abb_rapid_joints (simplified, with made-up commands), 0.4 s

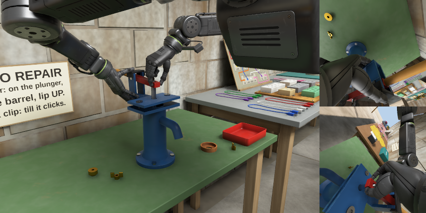R joints 80 29 -91 107 76 -46 -18, 465 51 276, 26 4 -97, -6 100 2, 13, tips 13 21 104, 13 57 105, 5 37 63, -8 34 56, -17 33 50. L joints 80 42 -102 80 139 -46 110, 571 79 261, 14 -99 -5, 13 -4 99, 81, tips 13 10 103, 19 -95 102, 4 -94 105, -9 -96 100, -24 -82 89. Torso joints 800. Base. Camera -193 462 414, 81 -52 -27, -55 -84 -2
T_ROB_R: MoveAbsJ [79.6,28.9,-90.8,107.5,75.7,-46.3,-17.9], v10, fine, tool0;
T_ROB_R: g_MoveTo 13.3;
T_ROB_R: Set_thumb [12.8,20.8,104.1];
T_ROB_R: Set_index [12.7,56.7,105.4];
T_ROB_R: Set_middle [5.5,36.7,62.6];
T_ROB_R: Set_ring [-8.1,33.9,55.8];
T_ROB_R: Set_little [-17.3,32.8,50.1];
T_ROB_L: MoveAbsJ [79.8,42.4,-101.6,79.8,138.6,-46.1,110.1], v10, fine, tool0;
T_ROB_L: g_MoveTo 80.6;
T_ROB_L: Set_thumb [13.4,9.9,102.9];
T_ROB_L: Set_index [18.8,-95.1,101.7];
T_ROB_L: Set_middle [3.8,-93.8,105.1];
T_ROB_L: Set_ring [-9.4,-96.2,100.0];
T_ROB_L: Set_little [-23.9,-82.2,88.8];
Set_torso [800.3];
Set_base [0.0,0.0,0.0];

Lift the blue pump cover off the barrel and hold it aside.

T_ROB_R: MoveAbsJ [79.6,29.0,-90.8,107.7,75.5,-46.3,-17.7], v10, fine, tool0;
T_ROB_R: g_MoveTo 0.0;
T_ROB_R: Set_thumb [13.6,32.7,101.4];
T_ROB_R: Set_index [14.6,42.6,102.0];
T_ROB_R: Set_middle [5.6,36.9,56.7];
T_ROB_R: Set_ring [-8.1,33.8,50.7];
T_ROB_R: Set_little [-16.7,32.9,45.6];
T_ROB_L: MoveAbsJ [79.9,42.4,-101.4,79.5,139.5,-47.0,110.5], v10, fine, tool0;
T_ROB_L: g_MoveTo 77.1;
T_ROB_L: Set_thumb [16.5,-33.1,102.9];
T_ROB_L: Set_index [16.1,-47.6,106.0];
T_ROB_L: Set_middle [4.3,-61.9,104.9];
T_ROB_L: Set_ring [-9.7,-73.7,104.8];
Set_base [0.1,-0.2,0.0];
